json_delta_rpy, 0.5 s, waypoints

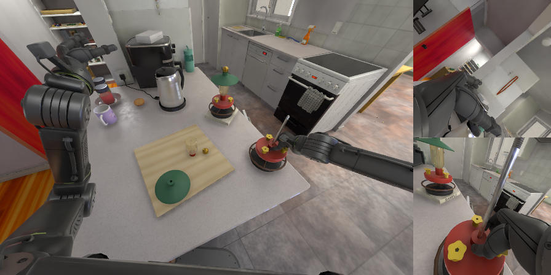R 524 -260 1031, 21 38 -90, 92 -40 5, 15, tips 13 20 104, 13 57 105, 5 38 52, -9 36 47, -19 36 43. L 518 286 1395, 91 -37 17, -36 -93 -12, 81, tips 13 10 103, 18 -89 104, 3 -89 105, -11 -90 102, -24 -88 86. Base. Camera 140 -3 1485, 67 4 -74, 6 -100 -1

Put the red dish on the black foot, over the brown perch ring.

{"right": {"position": {"x": -0.5, "y": -0.3, "z": -1.9}, "rotation": {"roll": 0.0, "pitch": 0.0, "yaw": -0.1}, "grip": 0.31, "thumb": {"thumb_x": 0.0, "thumb_y": -6.3, "thumb_z": 0.0}, "index": {"index_x": 0.3, "index_y": 7.6, "index_z": 0.1}, "middle": {"middle_x": 0.0, "middle_y": -0.5, "middle_z": 3.5}, "ring": {"ring_x": 0.0, "ring_y": -1.0, "ring_z": 2.5}, "little": {"little_x": 0.5, "little_y": -1.5, "little_z": 1.5}}, "left": {"position": {"x": -0.4, "y": 0.1, "z": 0.2}}}
